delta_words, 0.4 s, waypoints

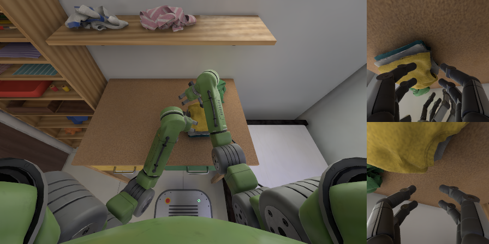R 23 575 533, -30 85 43, -82 0 -57, 46, tips 19 -31 147, 18 31 146, -18 30 146, -18 -31 147. L 14 586 364, 20 85 48, -92 0 39, 47, tips 19 32 147, 18 -31 147, -18 -31 147, -18 31 147. Base. Head 0 57. Camera 1512, 0 84 54, 100 0 0

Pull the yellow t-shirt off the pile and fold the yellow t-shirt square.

R right 13 down 26 away 9 cw 12 open 1t500500500i500500500m500500500r500500500 L right 14 down 30 away 30 ccw 10 close 1t500500500i500500500m500500500r500501500 B500500500
